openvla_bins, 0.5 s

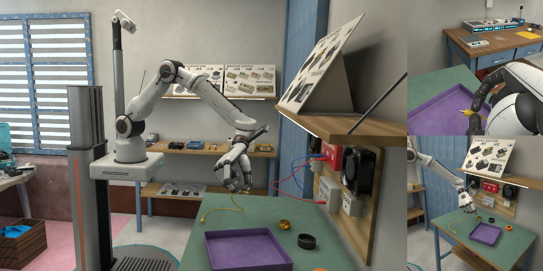R 133 200 935, 25 92 -30, -81 3 -59, 0, tips 26 60 154, 31 84 156, 9 64 88, -14 62 79, -31 59 71. Base. Camera 1297, 1 -98 -18

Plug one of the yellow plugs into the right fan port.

194 126 66 111 36 115 0 128 128 128 128 128 128 128 128 128 128 128 128 128 128 128 128 128 128
